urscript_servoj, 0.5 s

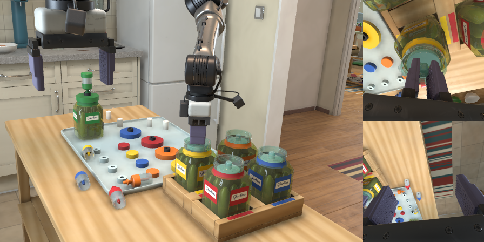R joints 56 11 -70 84 56 -97 65, 518 9 1190, 0 0 -100, 0 -100 0, 94. L joints 6 53 -47 99 43 -66 -83, 331 362 971, 0 0 -100, 86 -50 0, 15. Torso joints 679. Base. Camera 1127 -144 1330, -82 47 -32, 49 87 4
servoj([0.9852, 0.1846, -1.2244, 1.4630, 0.9698, -1.6996, 1.1367]) # right
rq_move(0) # right
servoj([0.1122, 0.9256, -0.8166, 1.7229, 0.7531, -1.1544, -1.4454]) # left
rq_move(216) # left
set_torso([0.679])
set_base([0.000, 0.000, 0.0000])

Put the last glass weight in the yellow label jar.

servoj([0.1150, 0.9047, -0.8251, 1.6828, 0.7456, -1.1339, -1.4597]) # left
rq_move(175) # left
